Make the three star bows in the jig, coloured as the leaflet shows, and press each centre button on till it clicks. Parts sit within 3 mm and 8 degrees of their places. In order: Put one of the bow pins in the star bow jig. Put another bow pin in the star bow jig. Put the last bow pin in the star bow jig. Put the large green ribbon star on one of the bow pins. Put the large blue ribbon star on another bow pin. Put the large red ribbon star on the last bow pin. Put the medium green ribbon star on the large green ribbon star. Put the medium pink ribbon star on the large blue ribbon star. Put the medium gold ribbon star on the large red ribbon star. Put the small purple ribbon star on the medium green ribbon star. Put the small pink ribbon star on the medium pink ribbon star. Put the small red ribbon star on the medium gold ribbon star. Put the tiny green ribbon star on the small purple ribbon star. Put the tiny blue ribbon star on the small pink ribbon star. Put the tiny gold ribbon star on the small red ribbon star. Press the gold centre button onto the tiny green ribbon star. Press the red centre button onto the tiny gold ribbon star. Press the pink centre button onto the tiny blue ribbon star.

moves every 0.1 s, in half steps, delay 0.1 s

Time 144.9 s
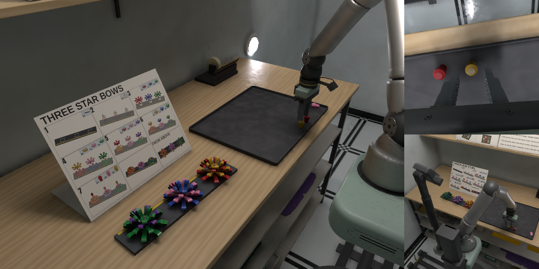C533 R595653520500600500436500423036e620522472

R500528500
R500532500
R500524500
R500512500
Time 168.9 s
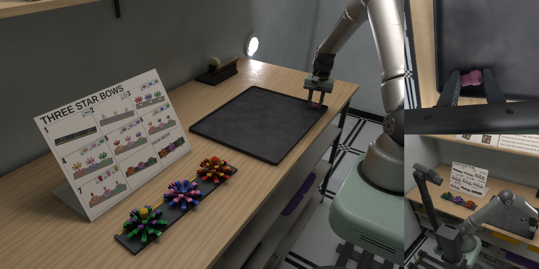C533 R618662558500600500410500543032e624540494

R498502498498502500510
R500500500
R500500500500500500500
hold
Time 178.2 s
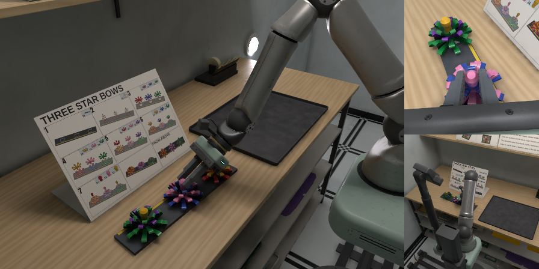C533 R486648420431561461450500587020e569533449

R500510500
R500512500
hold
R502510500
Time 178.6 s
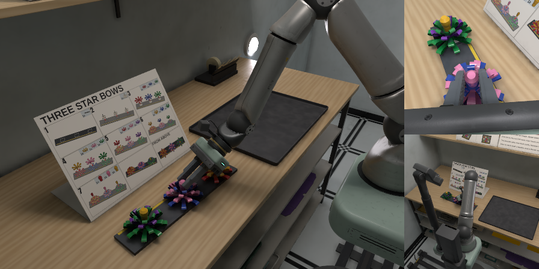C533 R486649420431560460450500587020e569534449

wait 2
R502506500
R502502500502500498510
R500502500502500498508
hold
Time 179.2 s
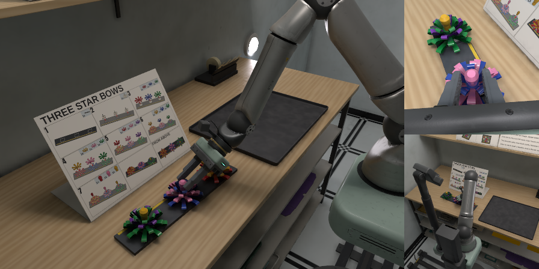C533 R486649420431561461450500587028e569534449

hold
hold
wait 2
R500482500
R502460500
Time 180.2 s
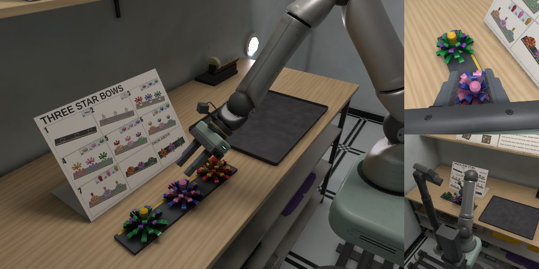C533 R488633419434565462450500587068e582524448

R513466491509500485512
R515468490511500485500e531476469
R522476484510500481500e525472433
R528480479512500479500
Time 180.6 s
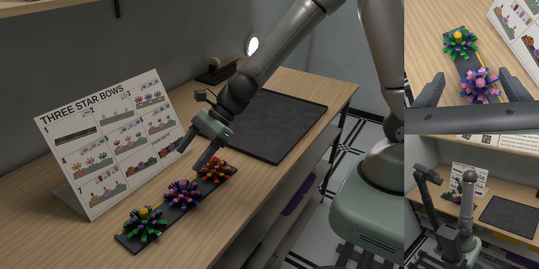C533 R491626416443575467450500587080e589518440

R536484476514500476500
R546492473515500472500
R549498471517502470500
R549500471517502474500
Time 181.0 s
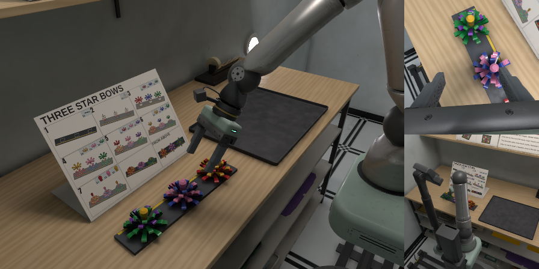C533 R502624409461590478451500587080e594515425

R544502475514500478500
R536504480509500485500
R523504488505500491500
hold
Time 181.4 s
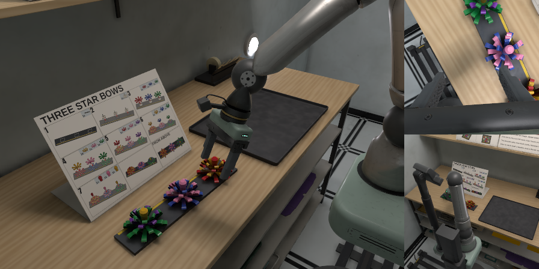C533 R508624406470594483450500587080e597514420

hold
hold
hold
hold
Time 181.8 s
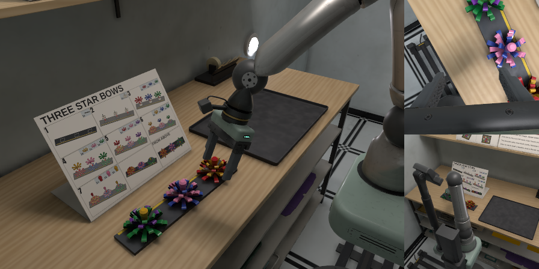C533 R508624406470594483450500587080e597514420

hold
hold
hold
hold
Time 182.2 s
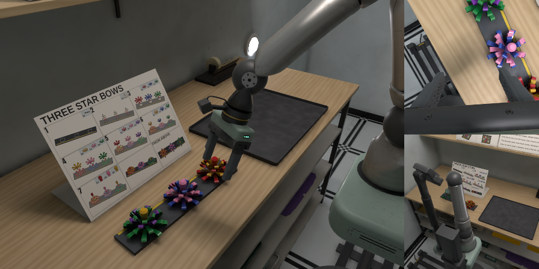C533 R508624406470594483450500587080e597514420

hold
hold
hold
hold
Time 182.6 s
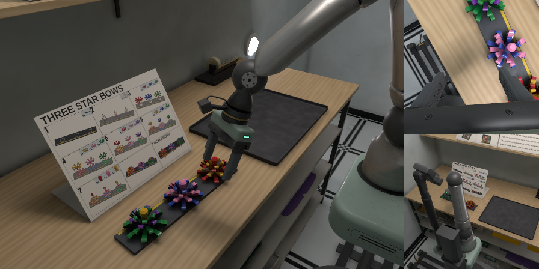C533 R508624406470594483450500587080e597514420

done
